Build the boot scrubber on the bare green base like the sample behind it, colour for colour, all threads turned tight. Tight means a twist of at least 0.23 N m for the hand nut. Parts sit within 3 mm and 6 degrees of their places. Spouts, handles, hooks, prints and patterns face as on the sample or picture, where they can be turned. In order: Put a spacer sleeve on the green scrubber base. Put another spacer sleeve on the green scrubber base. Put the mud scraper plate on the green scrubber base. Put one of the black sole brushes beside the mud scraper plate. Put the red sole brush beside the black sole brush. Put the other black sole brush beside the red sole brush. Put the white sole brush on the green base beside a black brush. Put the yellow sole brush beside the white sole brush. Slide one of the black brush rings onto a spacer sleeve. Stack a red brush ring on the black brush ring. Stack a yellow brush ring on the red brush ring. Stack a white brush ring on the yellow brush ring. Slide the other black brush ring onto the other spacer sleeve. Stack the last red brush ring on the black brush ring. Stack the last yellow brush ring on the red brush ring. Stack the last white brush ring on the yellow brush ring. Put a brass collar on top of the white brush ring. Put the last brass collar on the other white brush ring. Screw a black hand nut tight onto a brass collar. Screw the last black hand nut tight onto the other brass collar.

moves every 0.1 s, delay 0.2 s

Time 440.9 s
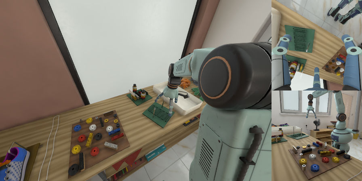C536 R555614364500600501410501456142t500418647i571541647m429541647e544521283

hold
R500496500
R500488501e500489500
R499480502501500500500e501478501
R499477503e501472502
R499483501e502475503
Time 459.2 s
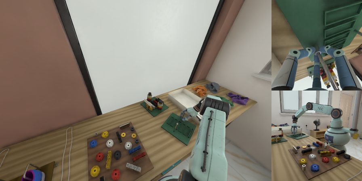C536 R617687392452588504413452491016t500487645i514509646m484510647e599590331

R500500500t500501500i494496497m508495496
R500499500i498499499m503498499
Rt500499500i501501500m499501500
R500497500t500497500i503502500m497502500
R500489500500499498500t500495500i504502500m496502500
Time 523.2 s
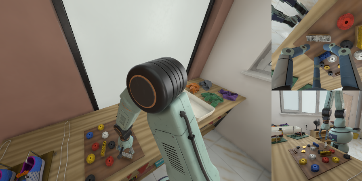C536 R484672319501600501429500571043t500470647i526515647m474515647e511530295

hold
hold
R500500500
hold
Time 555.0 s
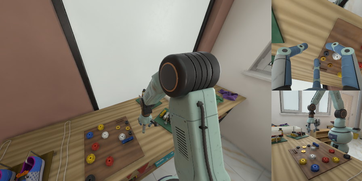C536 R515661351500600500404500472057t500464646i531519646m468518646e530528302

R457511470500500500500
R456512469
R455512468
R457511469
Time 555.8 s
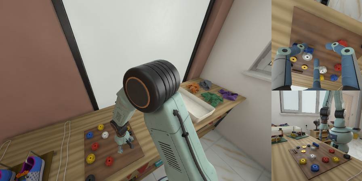C536 R476671323501600500404501472057t500464646i531519646m468518646e507533296

R462514473
R474515481
R487514491
R495508497
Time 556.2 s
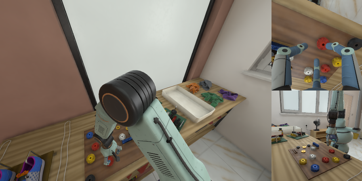C536 R458677310501600500404501472057t500464646i531519646m468518646e495538292

hold
hold
hold
hold
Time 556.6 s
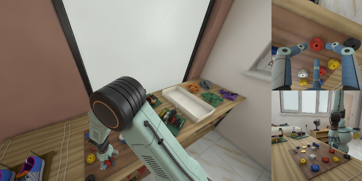C536 R455680308500600500404500472057t500464646i531519646m468518646e491541291

R500512501
R501523501
R500525500t500503500i496497499m505498499
R500520500i497498500m504498500
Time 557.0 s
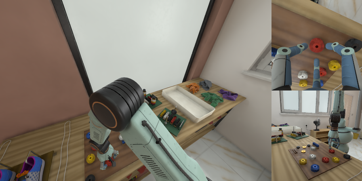C536 R455684308500600500404500472057t500464646i531519646m468518646e490542292

R500513500t500504500i497498500
R500506500t500504501i497498501m503498501
Rt500499500i501500500m500500501
Rt500502500i496497499m505497499
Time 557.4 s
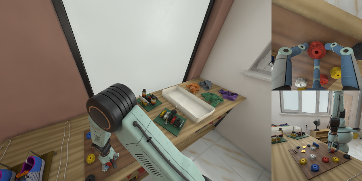C536 R455691308500600500404500472051t500467646i529517646m471517646e485548295

Rt500506498i491495497m510494496
Rt500510497i487493496m513493495
R501498500i488494496
R503489502m511494496
R508480506
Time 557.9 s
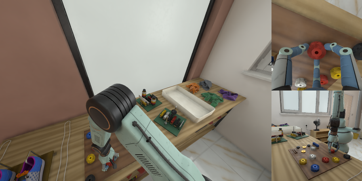C536 R455691308500600500404500472048t500468646i528516646m473515646e485549295

R520476514
R533475523
R540479529
R544483532
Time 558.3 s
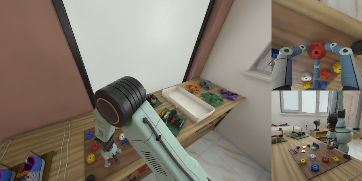C536 R461683312500600500404500472047t500468646i528516646m473516646e491543295

R544486531
R544487531
R545488532
R545488532
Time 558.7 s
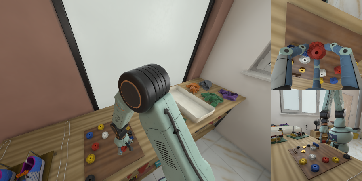C536 R480675326499600500404499472047t500468646i528516646m473516646e506536300

R545488533
R544488532
R545488532
R546487532
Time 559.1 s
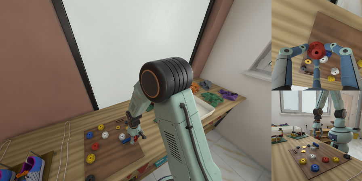C536 R499670340499600500404499472047t500468646i528516646m473515646e518532303

R545488533
R544488533500500500500
R544488532
R545488533
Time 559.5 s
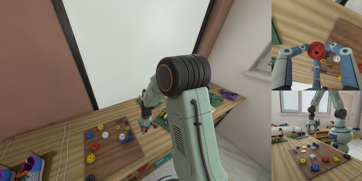C536 R519665354499600500404499472047t500468646i528516646m473515646e530531306

R545488533
R545488533
R545488532
R545488532
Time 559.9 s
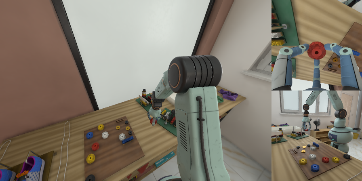C536 R539659368499600500404499472047t500468646i528516646m473515646e539532310

R545488532
R545488532
R545488532
R545489532
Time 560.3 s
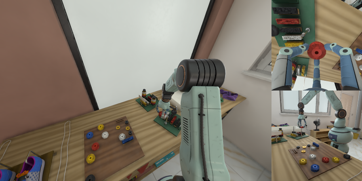C536 R559654381499600499404499472047t500468646i528516646m473515646e548536315

R544489532
R545489533
R546491533
R544497531
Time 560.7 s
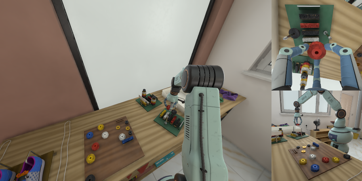C536 R578648396500600499404500472047t500468646i528516646m473515646e557543322

R541508529
R534519525
R520523515
R507520505
